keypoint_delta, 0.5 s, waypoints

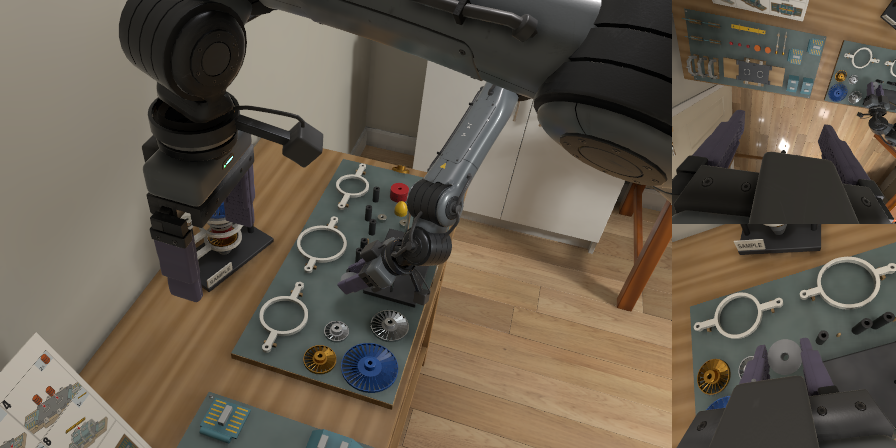R 57 934 851, -60 74 29, 44 1 90, 40. L -103 417 416, 0 100 0, 35 0 94, 94. Base. Camera 1042, 2 68 73, 100 -3 0

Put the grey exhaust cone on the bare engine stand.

R526397527504500503492500487 L500500500 B500500500
